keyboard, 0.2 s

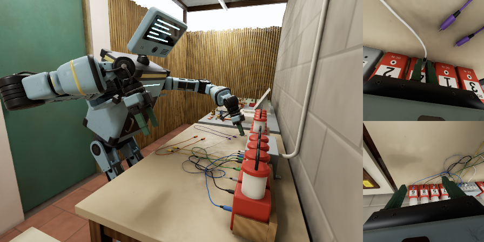R -99 184 623, 41 91 -6, 14 0 99, 90. L 388 353 1118, 39 91 -16, 39 0 92, 11. Base. Camera 413, 1 25 97, 100 -3 0

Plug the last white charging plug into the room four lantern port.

L> d9 f6 s3 x11
